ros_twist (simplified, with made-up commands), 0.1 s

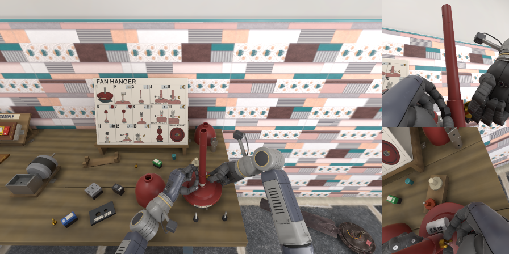R 525 -56 850, -18 87 -45, 73 -19 -66, 1, tips 10 35 106, 19 56 107, 6 45 62, -10 43 56, -22 42 51. L 534 -28 849, 50 -80 -34, -58 -2 -81, 4, tips 20 -33 106, 18 -61 109, 6 -45 63, -10 -43 56, -22 -41 51. Base. Head 0 36. Camera 121 0 1378, 81 0 -59, 0 -100 0

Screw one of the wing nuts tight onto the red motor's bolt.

right_twist: {linear: {x: 0.000, y: 0.000, z: 0.000}, angular: {x: -0.11, y: -0.63, z: 0.25}}
right_gripper: {position: 0.000}
right_thumb: {thumb_x: 0.000, thumb_y: 0.000, thumb_z: 0.000}
right_index: {index_x: 0.000, index_y: 0.000, index_z: 0.000}
right_middle: {middle_x: 0.000, middle_y: 0.000, middle_z: 0.000}
right_ring: {ring_x: 0.000, ring_y: 0.000, ring_z: 0.000}
right_little: {little_x: 0.000, little_y: 0.000, little_z: 0.000}
left_twist: {linear: {x: -0.004, y: 0.000, z: 0.001}, angular: {x: 0.00, y: 0.00, z: 0.00}}
left_gripper: {position: 0.000}
left_thumb: {thumb_x: 0.000, thumb_y: 0.015, thumb_z: 0.005}
left_index: {index_x: 0.000, index_y: 0.000, index_z: 0.000}
left_middle: {middle_x: 0.000, middle_y: 0.000, middle_z: 0.000}
left_ring: {ring_x: 0.000, ring_y: 0.000, ring_z: 0.000}
left_little: {little_x: 0.000, little_y: 0.000, little_z: 0.000}
cmd_vel: {linear: {x: 0.000, y: 0.000}, angular: {z: 0.00}}
head: {pan: 0.00, tilt: 0.00}
